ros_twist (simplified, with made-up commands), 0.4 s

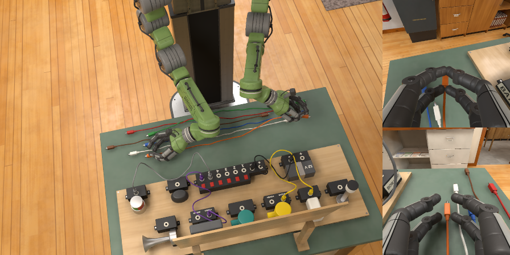R 458 -314 37, 0 -90 -44, -100 -1 1, 16, tips 18 -16 146, 18 16 147, -18 15 147, -18 -15 147. L 456 275 93, 25 77 -59, 95 -31 0, 0, tips 18 4 145, 18 -5 145, -18 -9 146, -18 6 146. Base. Camera 1218 -197 1496, -49 3 -87, 19 98 -8

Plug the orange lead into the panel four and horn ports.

right_twist: {linear: {x: -0.002, y: -0.003, z: -0.019}, angular: {x: -0.06, y: -0.02, z: -0.02}}
right_gripper: {position: 0.016}
right_thumb: {thumb_x: 0.000, thumb_y: 0.000, thumb_z: 0.000}
right_index: {index_x: 0.000, index_y: 0.000, index_z: 0.000}
right_middle: {middle_x: 0.000, middle_y: 0.000, middle_z: 0.000}
right_ring: {ring_x: 0.000, ring_y: 0.000, ring_z: 0.000}
left_twist: {linear: {x: 0.000, y: 0.000, z: 0.000}, angular: {x: 0.00, y: 0.00, z: 0.00}}
left_gripper: {position: 0.000}
left_thumb: {thumb_x: 0.000, thumb_y: 0.000, thumb_z: 0.000}
left_index: {index_x: 0.000, index_y: 0.000, index_z: 0.000}
left_middle: {middle_x: 0.000, middle_y: 0.000, middle_z: 0.000}
left_ring: {ring_x: 0.000, ring_y: 0.000, ring_z: 0.000}
cmd_vel: {linear: {x: 0.000, y: 0.000}, angular: {z: 0.000}}
